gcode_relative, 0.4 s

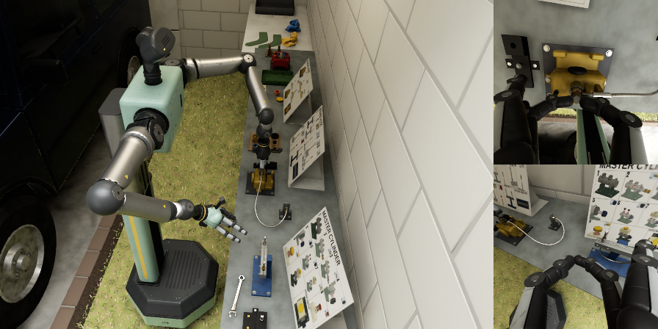R 397 -298 242, 72 37 -58, 46 -89 0, 0, tips 0 -10 144, 23 93 137, 0 4 146, -23 91 138. L 499 174 113, 1 0 -100, 0 -100 0, 8, tips 0 15 130, 23 -80 145, 0 -11 131, -23 -84 143. Base. Camera 491 -1292 1398, -4 76 -65, 100 7 3

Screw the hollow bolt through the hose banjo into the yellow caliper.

T2 G91 G1 X0.2 Y-1.4 Z-0.1 A0.3 B0.1 C-30.4 S0.0
